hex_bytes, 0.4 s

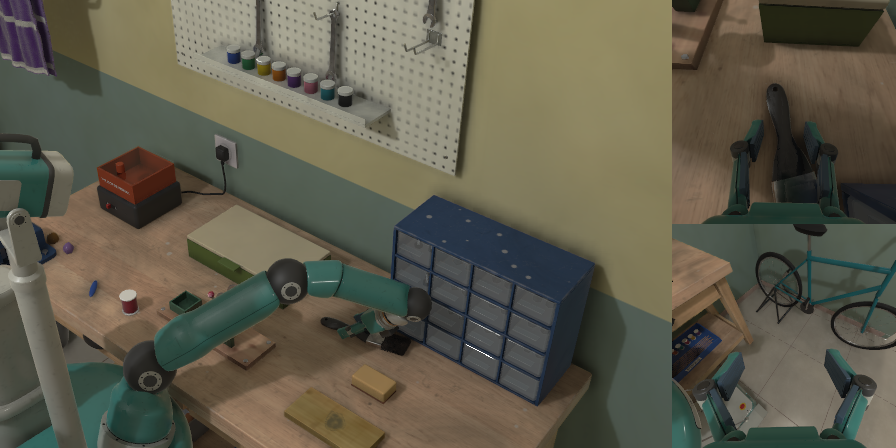R -415 1186 631, 82 56 -10, -9 -6 -99, 96. L 50 1356 1458, -56 69 45, 63 0 78, 52. Camera 1379, 1 59 81, 100 -1 0

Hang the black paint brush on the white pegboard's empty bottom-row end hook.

8008008008008008000007D58008248047F580375F
